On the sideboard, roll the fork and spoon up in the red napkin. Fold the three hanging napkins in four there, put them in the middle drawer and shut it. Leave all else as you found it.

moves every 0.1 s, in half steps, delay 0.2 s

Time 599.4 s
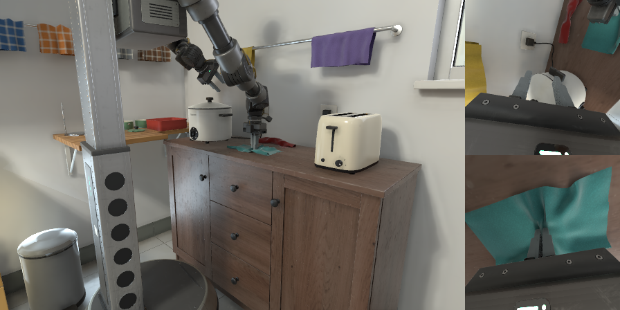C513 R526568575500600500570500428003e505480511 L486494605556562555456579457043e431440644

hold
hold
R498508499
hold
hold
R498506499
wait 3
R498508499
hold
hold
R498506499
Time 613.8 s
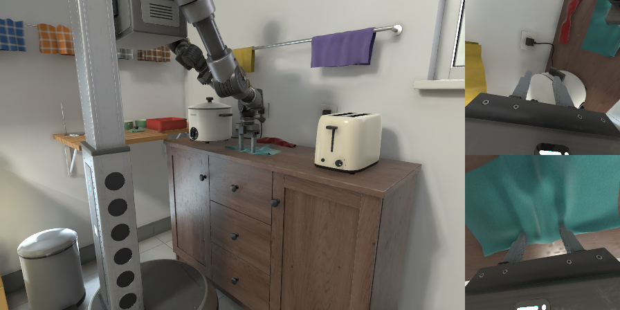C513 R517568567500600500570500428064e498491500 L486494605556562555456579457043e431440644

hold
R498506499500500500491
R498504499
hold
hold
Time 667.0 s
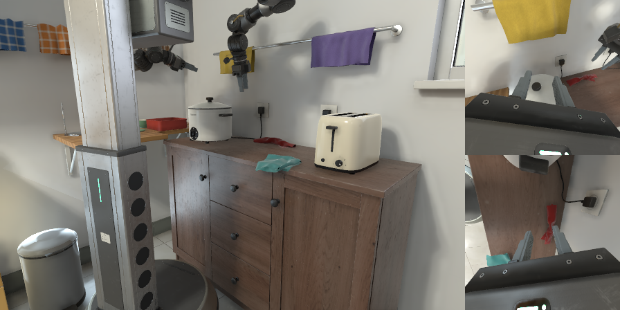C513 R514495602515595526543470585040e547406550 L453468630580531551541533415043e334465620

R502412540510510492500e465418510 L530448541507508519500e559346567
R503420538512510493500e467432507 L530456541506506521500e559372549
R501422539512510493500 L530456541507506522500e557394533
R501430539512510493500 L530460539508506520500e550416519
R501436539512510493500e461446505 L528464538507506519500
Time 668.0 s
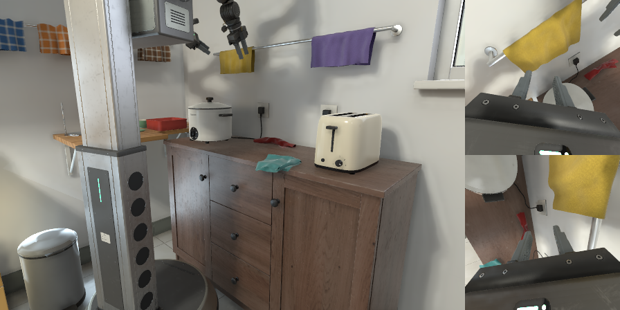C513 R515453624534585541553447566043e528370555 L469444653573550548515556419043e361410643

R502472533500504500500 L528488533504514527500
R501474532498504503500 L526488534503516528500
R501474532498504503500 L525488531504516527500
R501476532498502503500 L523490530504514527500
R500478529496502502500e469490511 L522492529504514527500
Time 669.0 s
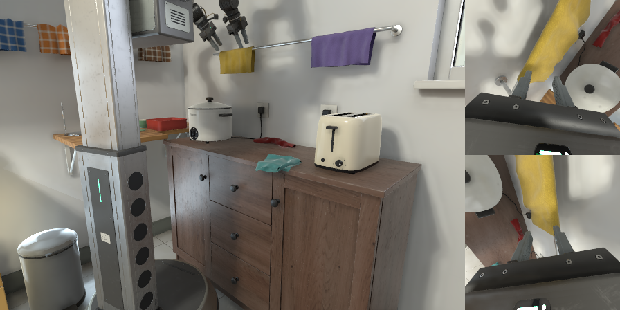C513 R516440641536586537559448562043e514366560 L482438669555575537468560427043e384392639

R503492524496504502500 L521496526506516528500
R502492523498502503500 L520498525504516527500
R502494523498502503500 L516496523504514527500
R500498514 L511496512503508517500
hold
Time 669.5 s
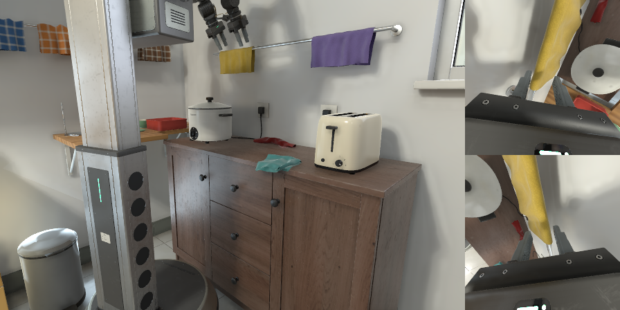C513 R516437648534588534562452562043e506368565 L488437676539586532443550435043e406384629

hold
hold
hold
hold
R506508502500502500497 L505508503502500501497
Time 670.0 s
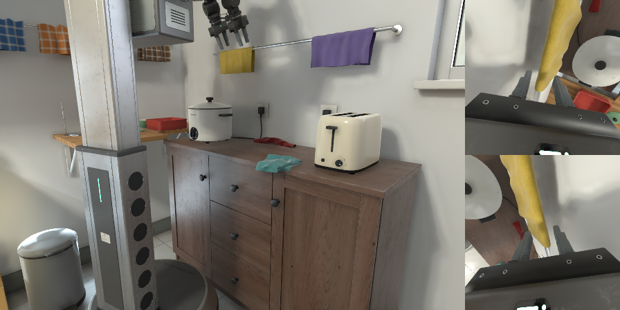C513 R516437649534588533563453562043e504370567 L489437677534588532437547438043e415383623

R509514504500502500493 L507516504502500501493
R507518507 L508520506
R506518509500500500495 L507518507
R506518506 L506516506
R505516503 L504516505500500500496
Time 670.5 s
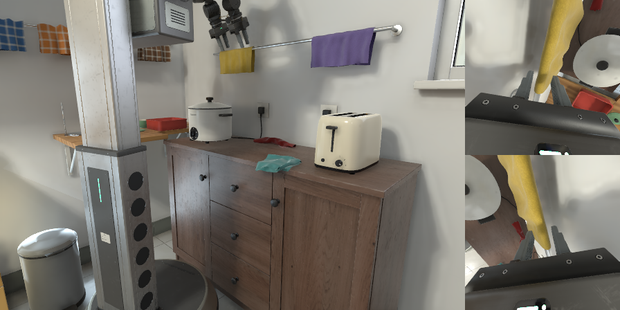C513 R518439650534588532564453561036e504372568 L490440678533588533437547438036e417385622

R505514503 L507514504
R507514504500500500496 L507514504
R506514506 L507514504
R504512505 L504512505
R502508504 L502508504
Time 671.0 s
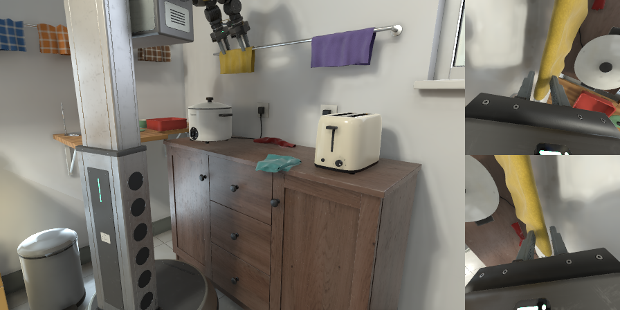C513 R519444652534588532564453561030e504375569 L492444680533588533437547438032e420388621

L499502502501500498497
hold
hold
hold
hold
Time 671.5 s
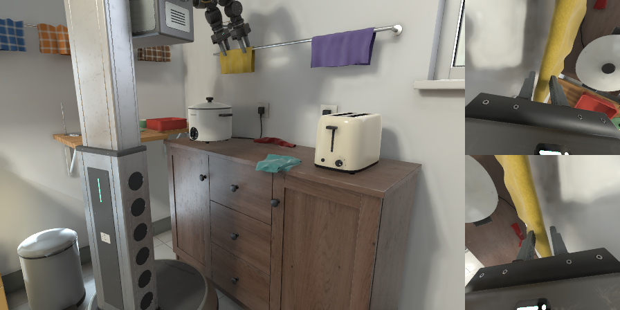C513 R520446653534588532564453561030e504377570 L492446681534588533437548439029e420389621

L503500499
hold
hold
hold
hold
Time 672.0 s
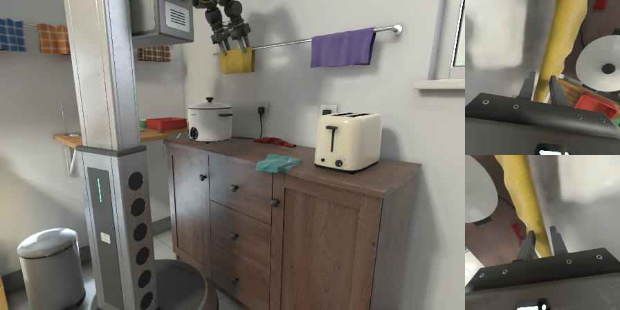C513 R520446653534588532564453561030e504377570 L493446681534588533437547439029e421389621

R498500499
R498500499
hold
hold
R498498499500500500496 L498500499500500500496
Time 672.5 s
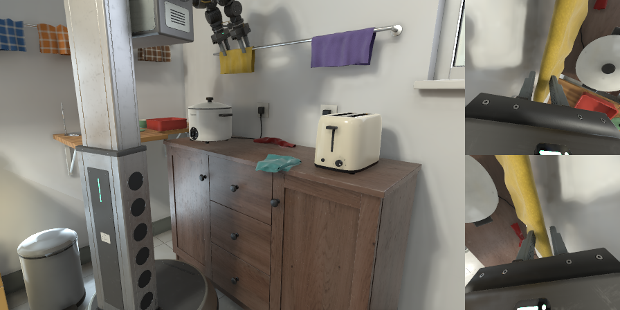C513 R520446653534588532564453561030e504377570 L493446681534588533437548439029e421389621

hold
hold
R500500500500500500496 L500500500500500500496
hold
R501500498500500500496 L501498498500500500496
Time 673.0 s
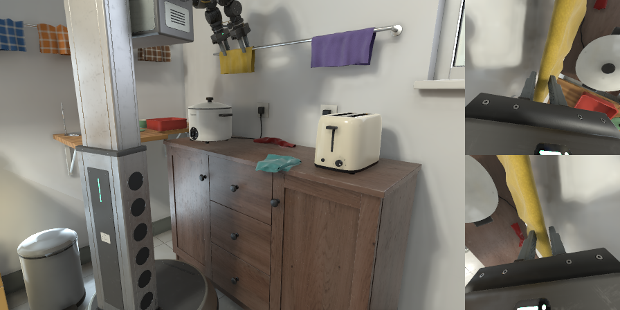C513 R520446653534588532564453561022e504377570 L492446681534588533437547439021e420389621

hold
R500500500500500500496 L500500500500500500496
hold
hold
hold
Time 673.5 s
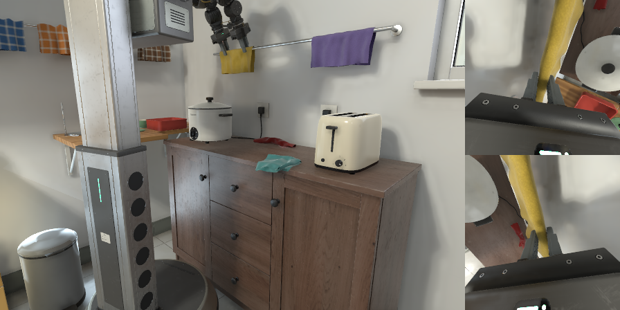C513 R520446653534588532564453562018e504377570 L492446681534588533437547438019e420389621

hold
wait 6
R502502501
hold
hold
hold
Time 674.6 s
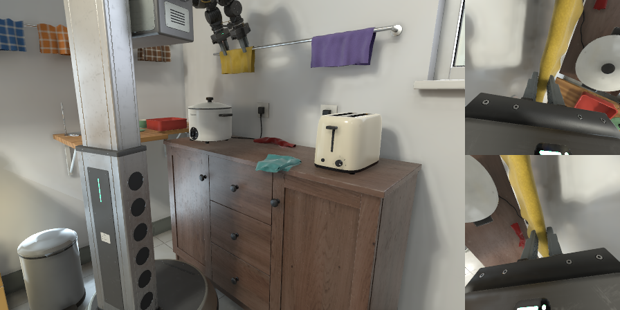C513 R520446653534588532563453562019e504377570 L492446681534588533437547438019e420389621

R500500500 L500498500
R501496498 L499494497
R499494497 L499492497
R498492496 L498492496
R498492496503500499506 L498490496502500501506
R497490498 L498490496
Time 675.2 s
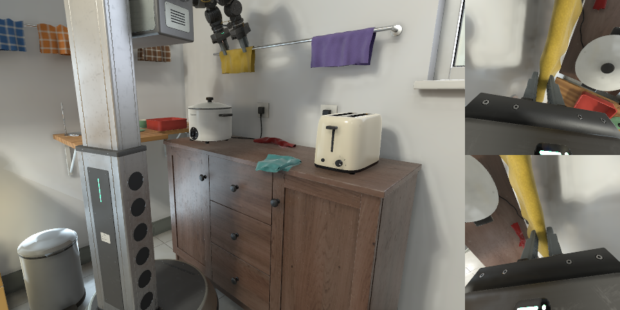C513 R519445652534589532564454562018e504376570 L492445680534588533437547438018e420389621

R498490496 L498490496500500500500
R498490496 L498490496
R498490496 L498490496
L499492497
R499492497 L499492497
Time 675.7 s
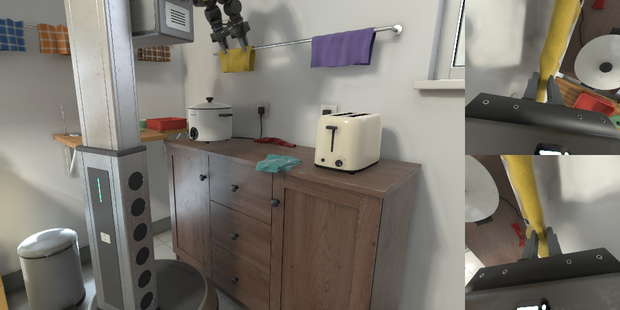C513 R519444652534588533563453562018e505375569 L492444680533588533437547438018e419388621

R499494497
R501496498500500500506 L498494499
R500500500499500502506 L499500502500500500506
L499500502
R498498499
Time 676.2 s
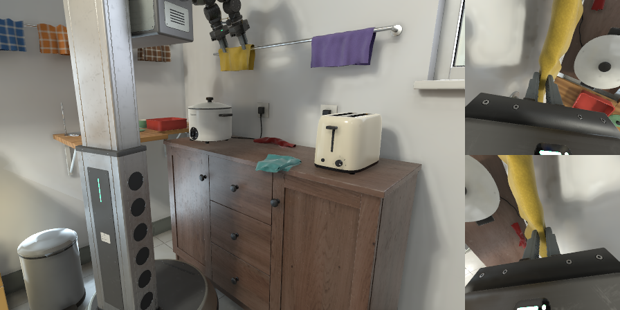C513 R518442651534588533563453561014e505374568 L491442679534588533437547439014e418387622

R500498500501500498506 L500498500500500500506
R500498500
R498498499500500500506 L500498500
R499496497 L498496499
R498496496497500501506 L497492498
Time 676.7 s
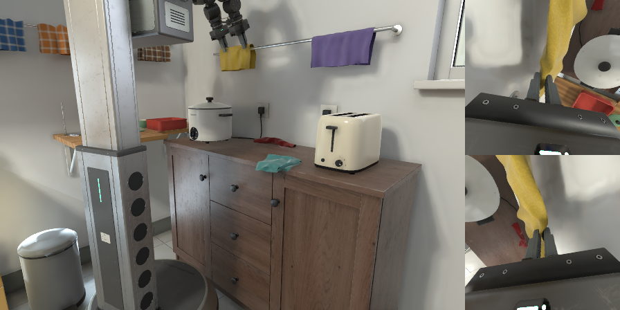C513 R518441651534588533563453561008e505373568 L491441679533588533437547438011e418386622

R497494498 L496492495
R495496497500500500506
R498498499500500500506 L498498499
hold
hold
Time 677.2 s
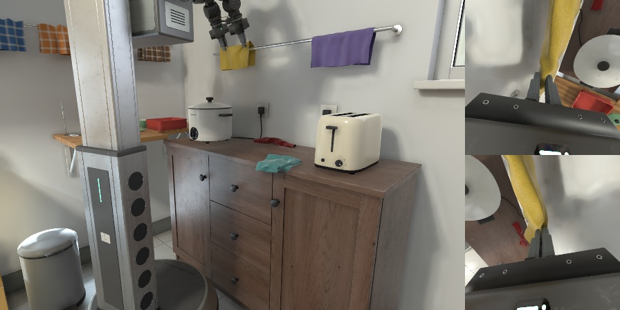C513 R518440651534588532563453561002e504373568 L490440679533588533437547438011e417385622

hold
hold
hold
hold
hold
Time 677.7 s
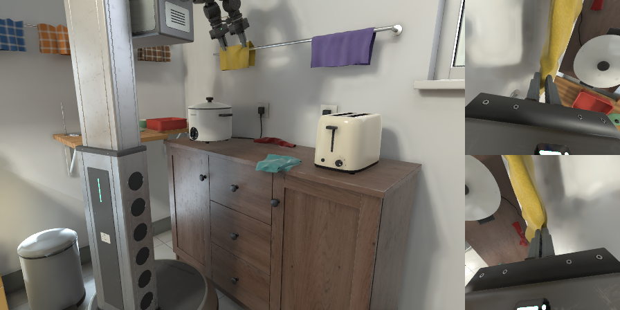C513 R518440651534588532564453561002e504373568 L490440679533588533437547438011e417385622

hold
hold
hold
hold
hold
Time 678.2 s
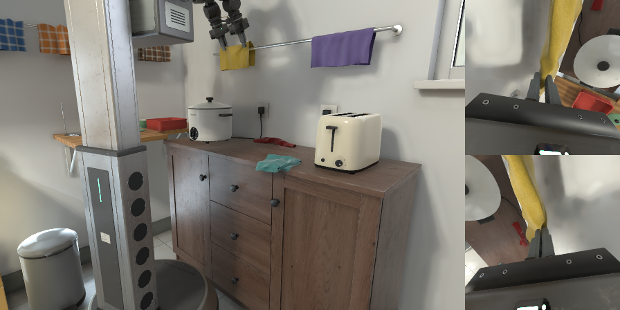C513 R518440651534588532564453561002e504373568 L490440679533588533437547438011e417385622

hold
hold
hold
hold
R498482499504500498490 L498482499504500498490
R497466498506500494500 L498466496506500494500
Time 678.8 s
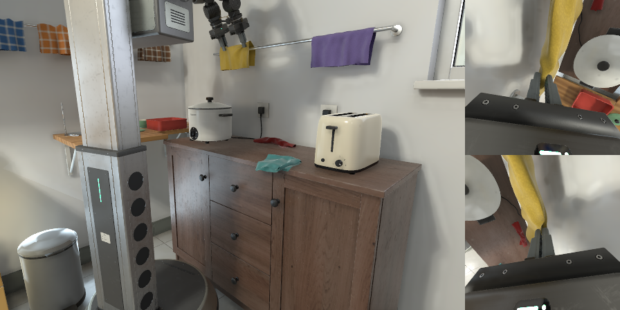C513 R518440651534588532564453561002e504373568 L490440679533588533437547438011e417385622

R494458494507500493500 L494458494507500493500
R491460492507500493500 L493458493507500493500
R489462491507500493500 L491462492506500492500
R491466492504500493500e491472485 L492466490504500493500
R491470492504500493500 L491468492506500494500
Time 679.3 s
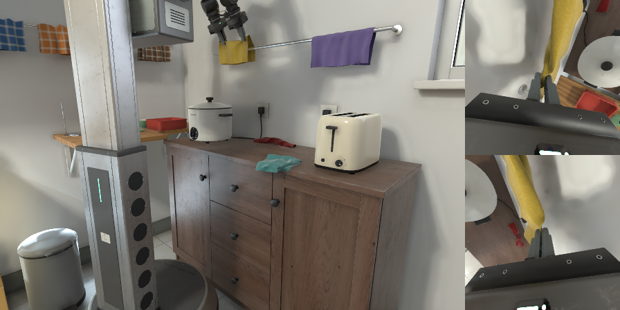C513 R516431650538585537561447559002e504368565 L489431677538584538439554441009e410381625

R489470488507500493500 L489470488507500493500
R485468483510498492500 L485470483508498491500
R483468479511496491500 L481468478509498489500e451484516
R480470472509496489500 L477470470511496491500
R477472470509496489500e497462472 L474472463511496491500
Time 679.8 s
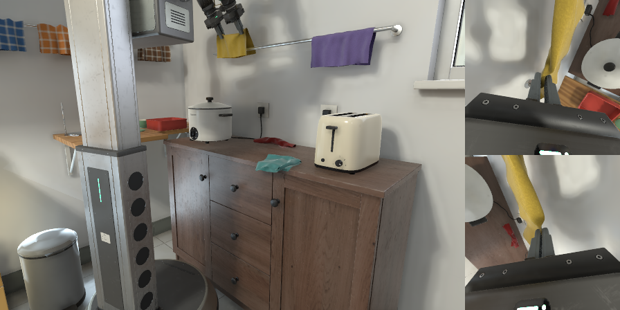C513 R513423646543579544556438555002e504360561 L486423674543579544444562444009e400378629

R476478467510496488500e489456469 L472480460509496489500e450484507
R477488466509494489500e493464471 L469488460509496489500e453478502
R477502463506492494500 L468502457507494493500e468476498
R478516461504492498500 L469518453504490498500e482470491
R480534461504490498500 L474534449503488499500e494464484
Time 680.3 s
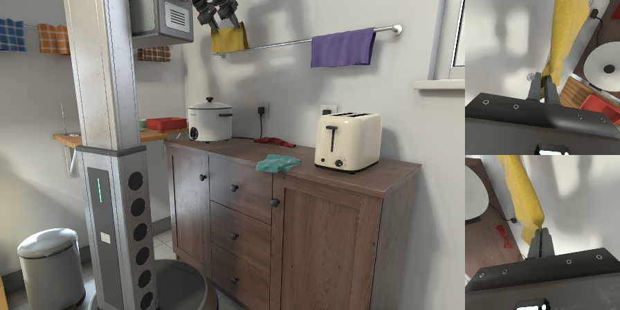C513 R507418638549570553547428552002e504351554 L479418664549569553453572449009e386373632

R483548460501488498500 L474546449501490498500e503472485
R485554464501490498500 L474552452501490498500e511476483
R484554470501490498500 L475554457500490500500e523482484
R485556478497490501500 L477556466499490502500e529482481
R490556482495492504500 L481558471495490504500e532490485
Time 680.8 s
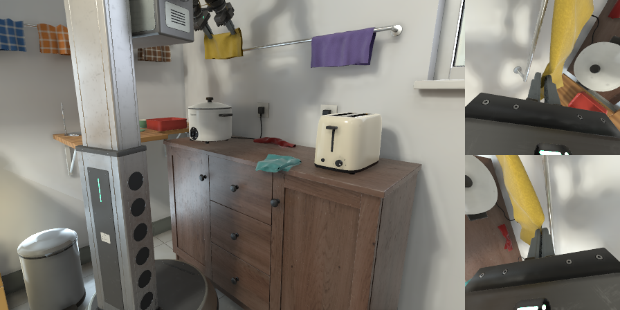C513 R502430627544567560540426554002e508351552 L470430650544567560460575446009e386365628

R494562484495492504500 L486562474492492504500e533508493
R495564485495492504500 L488564475492492504500e534518499
R494570487493492503500 L489568476494492506500e542512492
R493572488493492503500e527552525 L489574481494492506500e543514490
R494576491494492506500e530560524 L491576485495492504500e542528499
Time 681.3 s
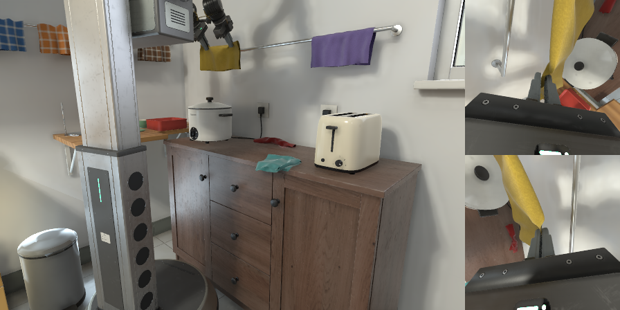C513 R500445623538571560538429559002e512357555 L467445643538571560463571440009e393365626

R499574494495492504500 L493574488495494504500e536540504
R501548498 L497548493496496502500
hold
hold
hold
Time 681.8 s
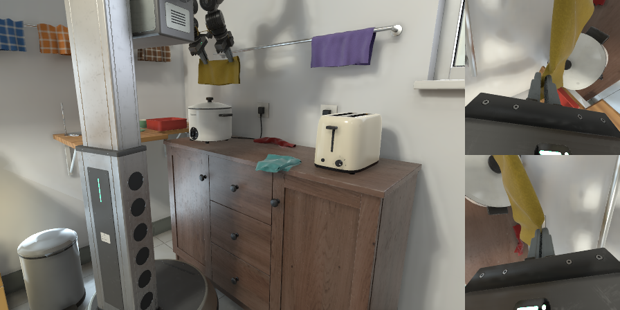C513 R499461622533574559536433565002e517369561 L465461641532574559464567435009e402372625

L498498499
hold
hold
hold
hold
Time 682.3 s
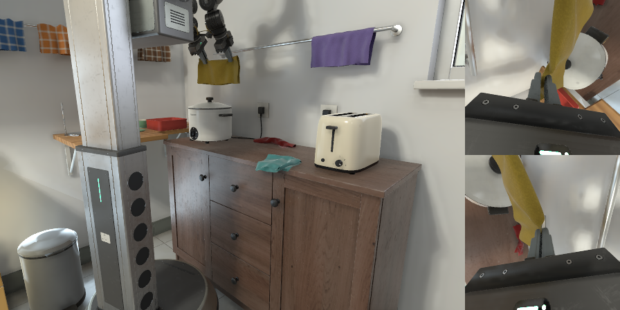C513 R499461621533574559536433565002e517369561 L465461640532574559464567435009e402373626

hold
hold
hold
hold
hold
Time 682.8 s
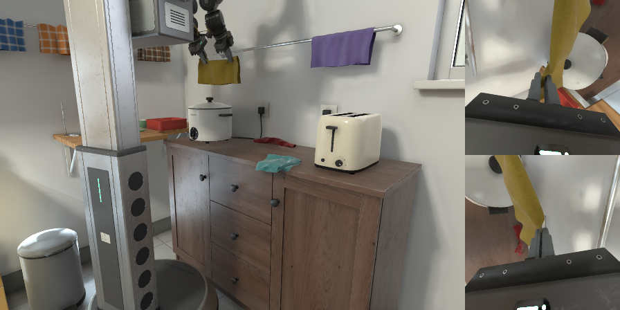C513 R499461622533574559536433565002e517369561 L465461640532574559464567435009e402373626

hold
hold
hold
hold
hold
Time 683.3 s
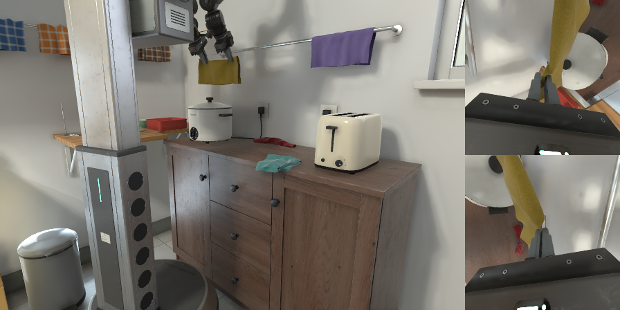C513 R499461622533574559536433565002e517369561 L465461641532574559464567435009e402373626

hold
hold
hold
hold
hold
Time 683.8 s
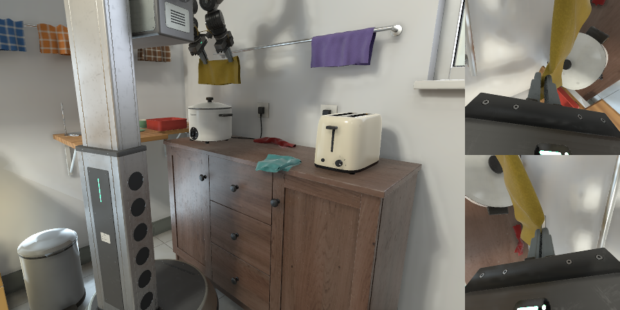C513 R499461622533574559536433565002e517369561 L465461641532574559464567435009e402373626

hold
hold
hold
B499500501
B491500504
B479500509
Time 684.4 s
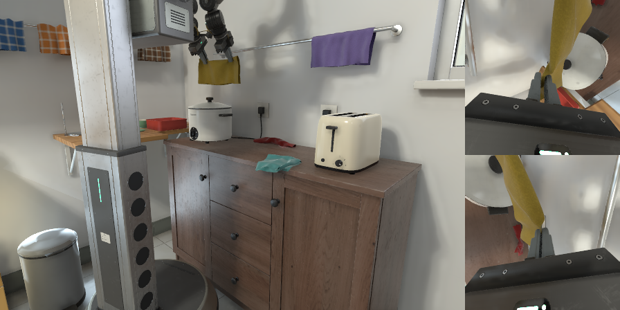C513 R499461622533574559536433565002e517369561 L465461641532574559464567435009e402373626

R496496492500500500500 B467500515
B457499521
R489492488 B447499526
L491494492 B439498528
B437498529
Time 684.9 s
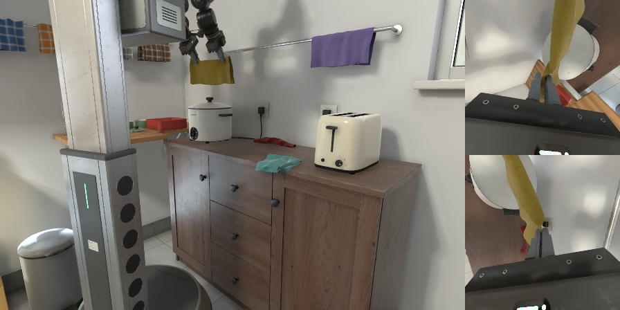C513 R485462612529575560533433567002e509369554 L451462630529574560467567433009e391373614

B435498529
B438498527
B443499526
B450499522
L503502502 B460499518
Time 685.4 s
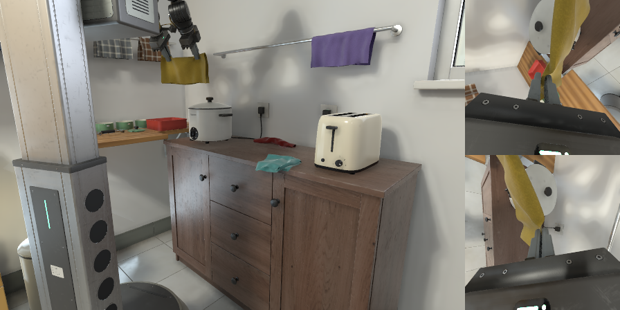C513 R455461586523574563525433570002e484369530 L419461599522574564475567430009e360372574

R504504505 B472499513
B485500506
B495500499
B500500492
B501500483
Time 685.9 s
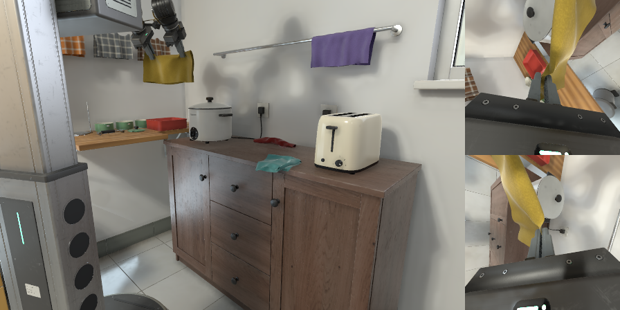C513 R446461575520574564522433571002e477369521 L409461587520574565478568430009e351373561

B501500473
R502496494 L502496494 B500500464
B500500456
L505498496 B500500447
R504500501 B500500440
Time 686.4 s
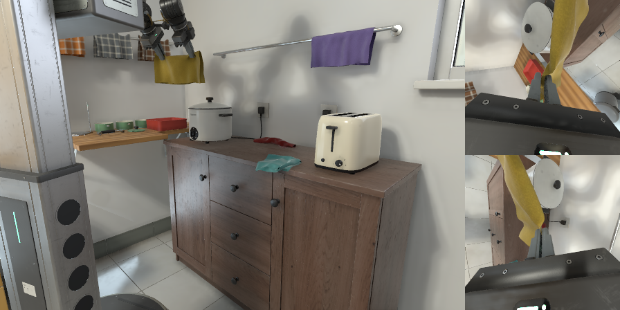C513 R459461571526574562529433569002e483369514 L423461586525574562472567432009e360373563

B500500434
B500500430
B500500424
R499498494 L499498494 B500500421
B500500420
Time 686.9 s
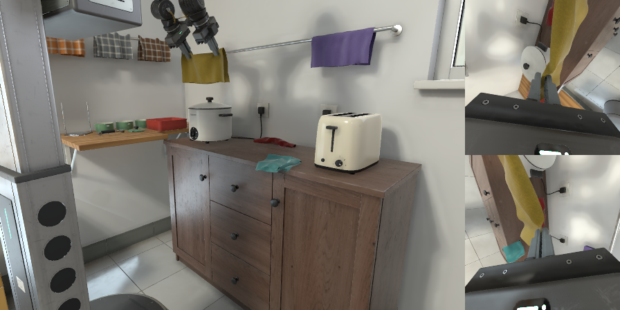C513 R488461550540574554544433560002e497369490 L457461573539574554456567440009e389373566

L501500498 B500500417
B500500417
B500500418
B500500421
B500500424
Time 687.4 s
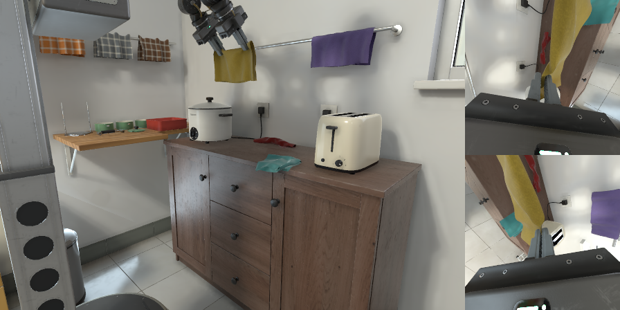C513 R516461514554574539560433544002e507369455 L494461546554574540440567456009e427373559

B500500429
B500500435
B500500440
R498500503 L498500503 B500500447
B500500456
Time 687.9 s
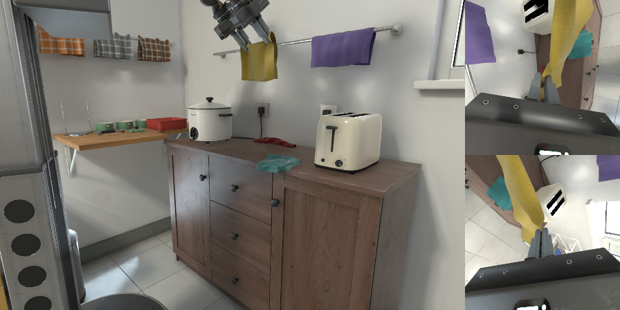C513 R532461474563574522570433525002e505369416 L519461510563574523430567475009e462373541

B500500463
L498498503 B500500473
B500500482
R499500504 L498500503 B500500491
B503500502
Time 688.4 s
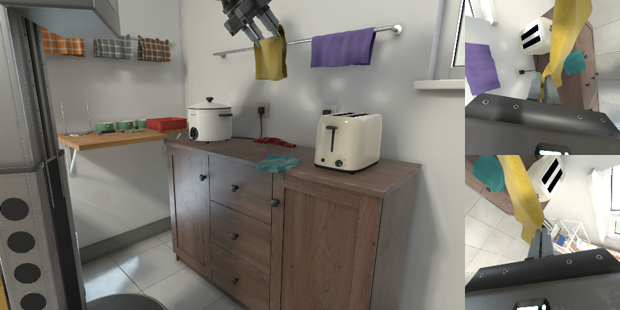C513 R534461456565574514573433516002e501369402 L526461494566574515428567484009e474373531

B511500515
B522500530
R507502507 L506504509 B532501543
B541502555
R508506510 B548503564
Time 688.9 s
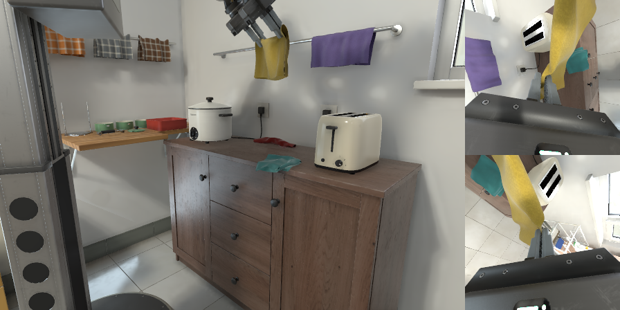C513 R538460465565574518571433519002e507369407 L528460502565574519429568481009e475373535

B552503569
R497500505 L497500505 B555503573
R494496501 B558504575
B557504575
B553504570
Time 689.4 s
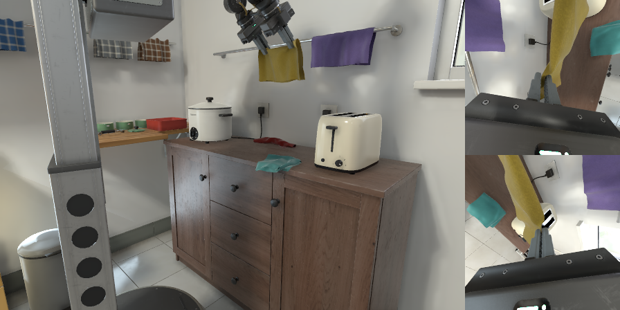C513 R554461512558574533565433537002e536370446 L535461546558574534436567463009e474373562

B549503564
B543502555
B535502545
L497494491 B525501534
R497496491 B514501518
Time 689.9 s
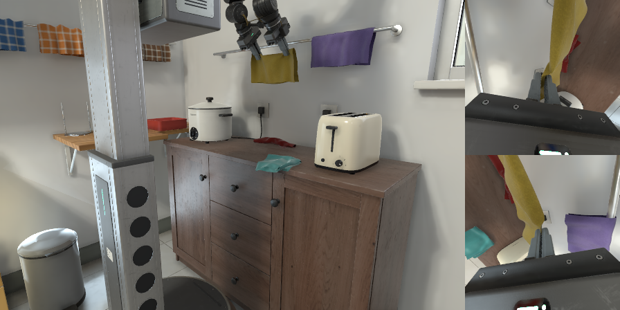C513 R557462563548575547553433552002e558369499 L530462590547574547447567448009e465373593

hold
R501496488 L501494488
L501496491
hold
hold
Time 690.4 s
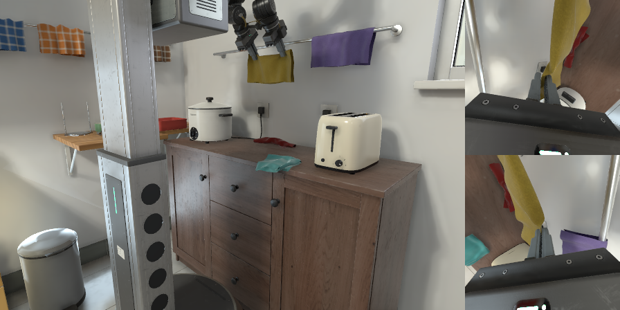C513 R557461568546574549551433554002e559369505 L529461594546574549449567446009e464373596

hold
hold
hold
hold
R499498497
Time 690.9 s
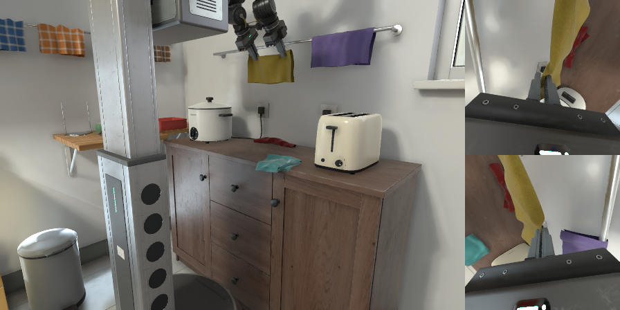C513 R557461568546574548551433554002e560370504 L529461595546574549449567446009e464373596

R500500500 B500500500
hold
hold
hold
hold
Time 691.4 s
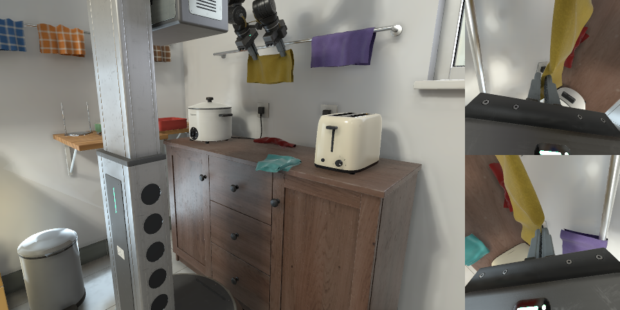C513 R557461568546574548551433554002e559370504 L529461595546574549449567446009e464373596

hold
hold
hold
hold
hold
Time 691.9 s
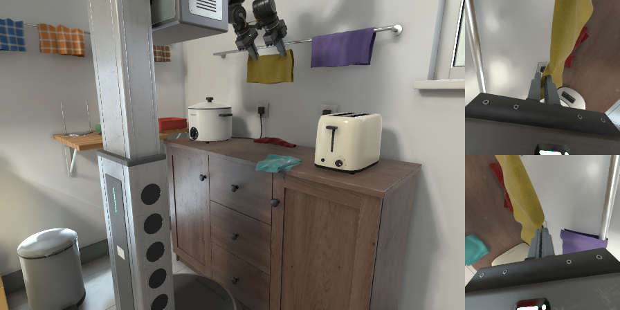C513 R557461568546574549551433554002e559370504 L529461595546574549449567446009e464373596

hold
hold
hold
hold
hold
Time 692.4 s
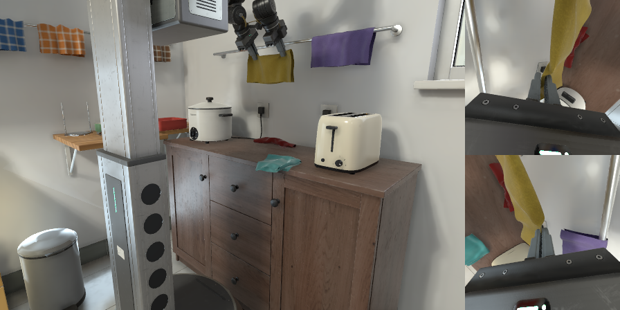C513 R557461568546574548551433554002e559370504 L529461595546574549449567446009e464373596

R504536508499500502500 L503536509499500502500
R506570516495502504500 L508572517495502504500
R510588521494502506500 L512590522494502506500
R509588523494500506500e508566524 L511588524494502506500e506564521
R506590521495500504500e503566524 L507588522495502504500e504564519
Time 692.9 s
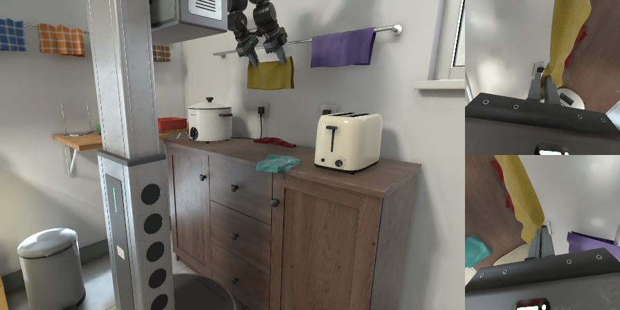C513 R558473570545577546554436555002e561379508 L530473597544576547447564445009e466383600

R503584517497500505500e502566523 L503584517495502504500e500564519
R500582514497500505500e511580512 L502582516495502504500e501566517
R502586516497502505500e513592509 L503586517495502504500e498566513
R504590519497502505500 L504590519495502504500e491580518
R503594521497500505500e499590509 L505594522495502504500e483590522
